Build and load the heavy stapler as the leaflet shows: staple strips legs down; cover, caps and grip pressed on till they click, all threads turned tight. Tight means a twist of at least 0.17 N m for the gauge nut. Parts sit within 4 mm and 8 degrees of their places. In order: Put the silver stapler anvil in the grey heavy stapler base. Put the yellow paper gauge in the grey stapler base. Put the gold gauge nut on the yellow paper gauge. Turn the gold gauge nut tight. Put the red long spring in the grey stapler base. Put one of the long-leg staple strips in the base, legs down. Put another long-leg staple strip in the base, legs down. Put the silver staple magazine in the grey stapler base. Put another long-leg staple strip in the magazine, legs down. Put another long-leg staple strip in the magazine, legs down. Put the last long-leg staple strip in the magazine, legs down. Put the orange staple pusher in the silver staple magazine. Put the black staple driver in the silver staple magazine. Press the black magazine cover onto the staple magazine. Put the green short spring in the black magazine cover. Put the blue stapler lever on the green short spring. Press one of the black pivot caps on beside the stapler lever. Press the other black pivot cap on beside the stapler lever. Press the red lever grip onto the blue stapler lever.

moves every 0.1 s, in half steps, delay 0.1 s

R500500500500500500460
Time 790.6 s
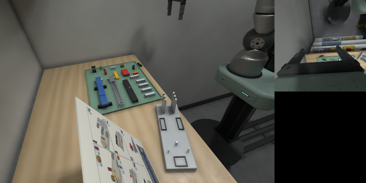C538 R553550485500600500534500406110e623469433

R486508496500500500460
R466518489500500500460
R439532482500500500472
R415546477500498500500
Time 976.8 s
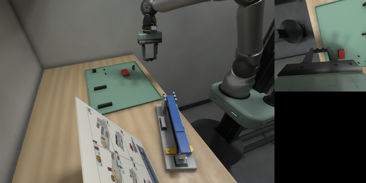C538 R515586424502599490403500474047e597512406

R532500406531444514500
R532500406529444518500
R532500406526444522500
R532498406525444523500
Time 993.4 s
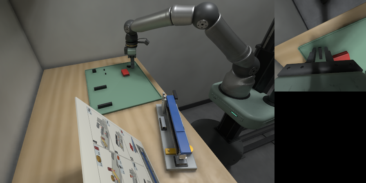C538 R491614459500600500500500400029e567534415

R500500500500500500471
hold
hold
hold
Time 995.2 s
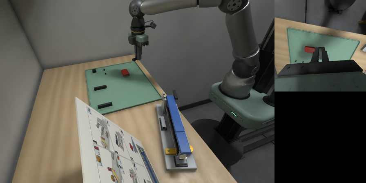C538 R501588430500600500559500420010e588517407

R540500388500452500500
R540500388500454500500
R540500385499454498500
R540500388499454498500
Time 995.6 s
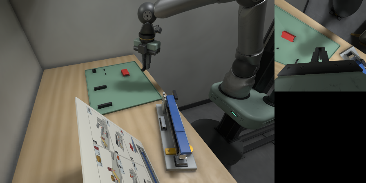C538 R510588405499600500584500446010e599512403

R540500388500454500500e528494477
R540500388500454500500
R537502396500458500500
R531504413500464500500
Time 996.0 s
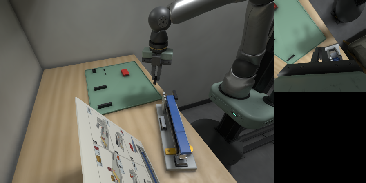C538 R519588380500600500598500479010e605510399

R524508438499474498500
R515510462499486498500
R505508484498494501500
hold
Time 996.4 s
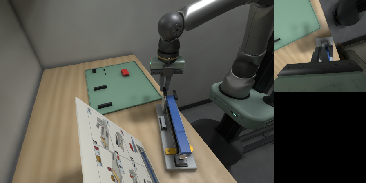C538 R524589366500600500600500499010e607511396

R500500500
hold
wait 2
R498502501
R498506501
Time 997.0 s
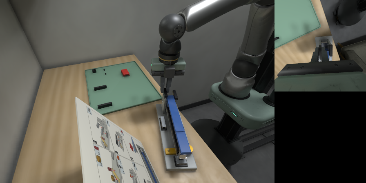C538 R524590365500600499600500500010e607510396

R500510500
R500510500
R500510500
R500510500
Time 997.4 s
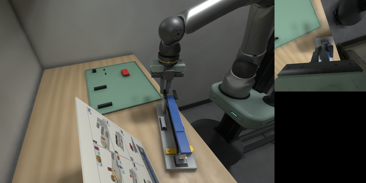C538 R524592365500600499600500500010e607511396

R500508500
R500508500
R500512500
R500516500
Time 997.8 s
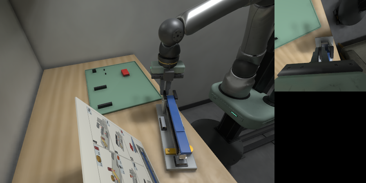C538 R524593365500600499600500500010e606511395

R500518500
R500522500
R500524500
R497502499
R500502500
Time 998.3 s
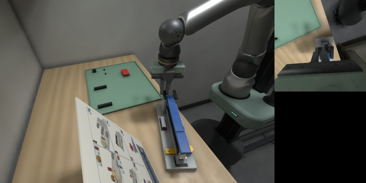C538 R524593365500600499600500500010e606511395

hold
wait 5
R500498500
R500496500
hold
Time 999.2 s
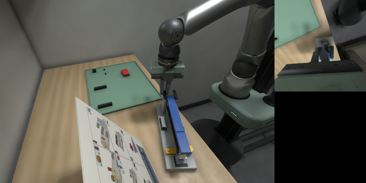C538 R524593365500600500600500500010e606511396

hold
hold
R500498500
R500500500500500500510
R500502500500500500508
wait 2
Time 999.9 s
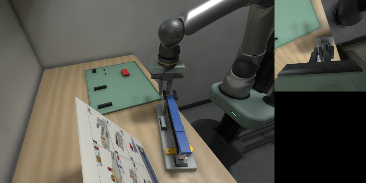C538 R524593365500600500600500500018e606511395

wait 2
R500486500
R497472506
R483470530500498500500
R465476559500494500536
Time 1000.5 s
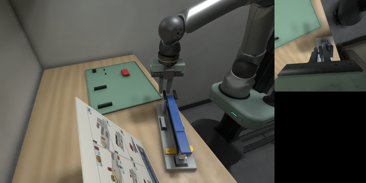C538 R524590366500600500600500500018e607511396

R451488583500490500500
R442496597500490500500
R440500601502490499500
R440500601500488500500
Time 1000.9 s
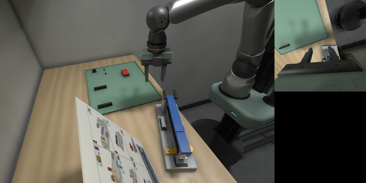C538 R514587383500600499600500506054e601512400

R440502601500488500500
R439500604500490500500e448524518
R440500601500490500500
R440500601501488502500
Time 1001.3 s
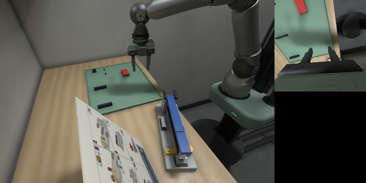C538 R501587405501600499599500515054e590516405

R440502601501488502500
R442506600500490500500
R445528593500490500500
R453554580501488502500
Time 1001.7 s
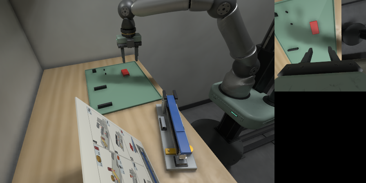C538 R486588430501600500597500524054e573527416

R468574553501490502500
R484582528500492500500
R494566510500494500500
R498542505
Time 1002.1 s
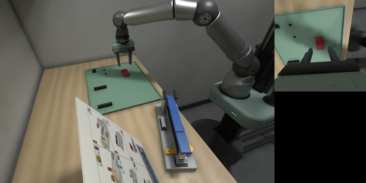C538 R480604440501600500595499532054e567534420

R500518500501498502500
hold
R500500500
hold
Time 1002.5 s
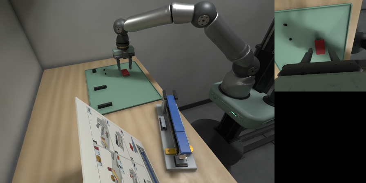C538 R480608441500600500595500533054e567534420

hold
hold
R499514498e495506491
R499530498
R500532500
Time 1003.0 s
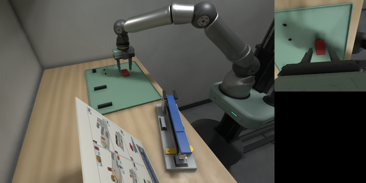C538 R480610440500600500595500533054e566534419

R500520500
R499510498
R500504500
hold
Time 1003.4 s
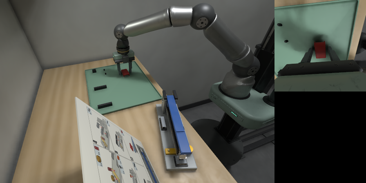C538 R480614440500600500595500533054e565536418

R500500500500500500473
hold
hold
hold
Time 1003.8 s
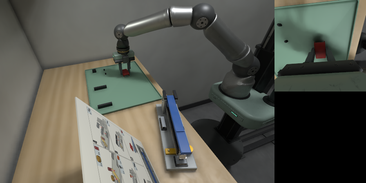C538 R480614441500600500595500533035e565536418

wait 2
R500488500
R500472500
R502446499500502500500
R502424495500504500500
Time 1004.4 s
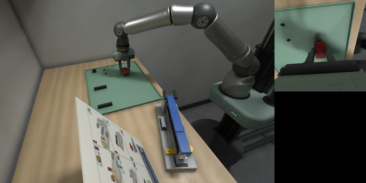C538 R480610440500600500595500532035e566535419

R507404480500506500500
R515400462500508500500
R526424432500508500500
R534458407500508500500
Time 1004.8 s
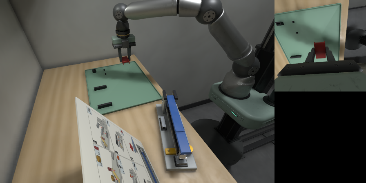C538 R482590434499600500596501527035e570530418

R542484391499508498500e546468447
R542496388499506498500
R541500387500506500500
R544500387500508500500
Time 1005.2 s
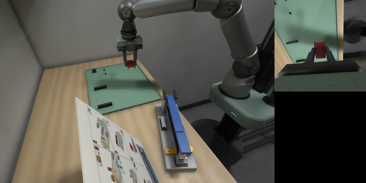C538 R492586407500600500598500522035e583521405

R544500387500508500500
R542500388500508500500
R542500388500508500500
R542500388499506498500
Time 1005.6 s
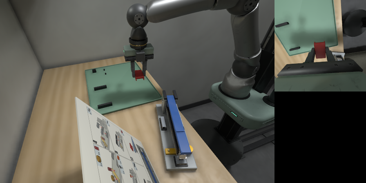C538 R501586385500600500599500516035e589518399

R541500387499506498500e524500457
R541500387500508500500
R543500386500508500500
R542500388500508500500
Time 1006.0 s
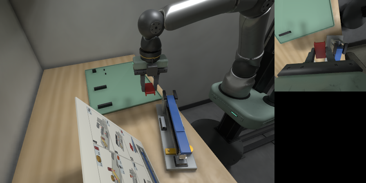C538 R510586360500600500599500510035e595518390

R542500388500506500500
R543500386499506498500
R542500388497508499500
R541502389498508501500
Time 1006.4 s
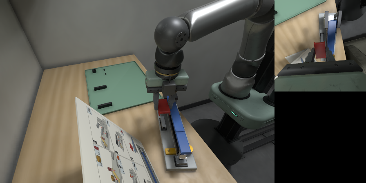C538 R519586335500600500600500505035e597521381

R539502399500506500500
R535506411500506500500e505530451
R524508438
R515510462
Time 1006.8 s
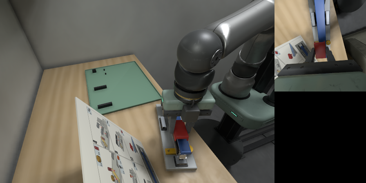C538 R528588313500600500600500500035e599527369

R505506484
hold
hold
hold
hold
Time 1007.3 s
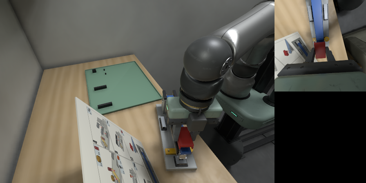C538 R529588311500600500600500500035e599528368

R501502502
R504508502
R504510502
R503510501
R500510500
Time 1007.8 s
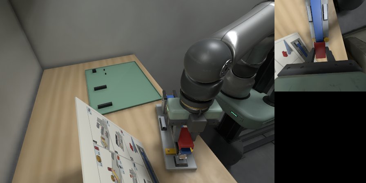C538 R529590311500600500600500500035e599528369

R499510498
R500510500
R500510500
R500508500
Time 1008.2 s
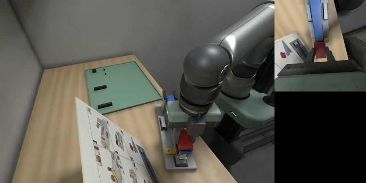C538 R529592311500600500600500500035e599528369

R500510500
R500510500
R498514501
R498520501
R500524500501500497500
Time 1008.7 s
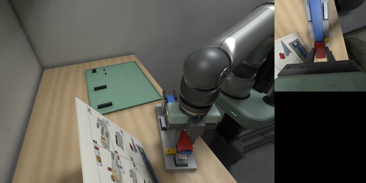C538 R529593311500600500600500500035e599528368

R500526500
R500530500
R498534501
R498538501
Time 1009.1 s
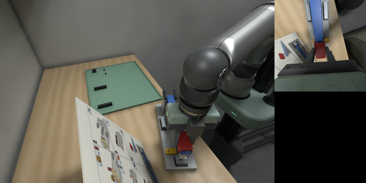C538 R529593311500600500600500500035e599528368

R500540500
R499502498502500499500
hold
R500502500
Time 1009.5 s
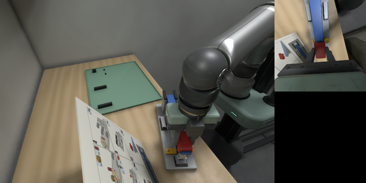C538 R529593311500600500600500500035e599528368

hold
hold
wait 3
R498502501502500499510
R498502501502500499508
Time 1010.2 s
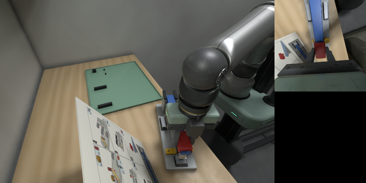C538 R529593311500600499600500500035e599528369

hold
hold
hold
hold
R500482500
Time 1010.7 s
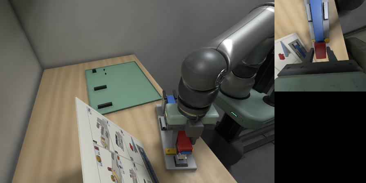C538 R529594311501600500600499500043e598529368

R503462501500500500537
R512440505
R524430509
R532426512
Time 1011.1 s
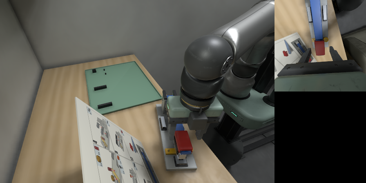C538 R531584312500600500600500500080e600526371

R532434512
R523450508
R515468505
R508486502
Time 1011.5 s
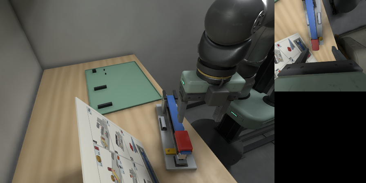C538 R536572314500600500600500500080e603522374

hold
hold
hold
hold
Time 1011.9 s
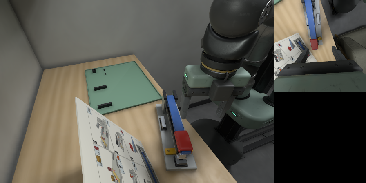C538 R537570314500600500600500500080e604522374

hold
hold
hold
hold
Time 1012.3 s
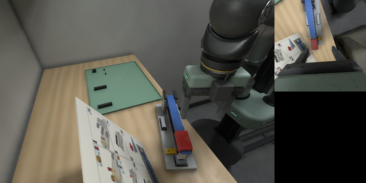C538 R537570314501600500600499500080e604522374

hold
hold
hold
hold
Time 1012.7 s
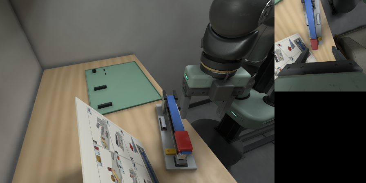C538 R537570314501600500600499500080e604522374

done
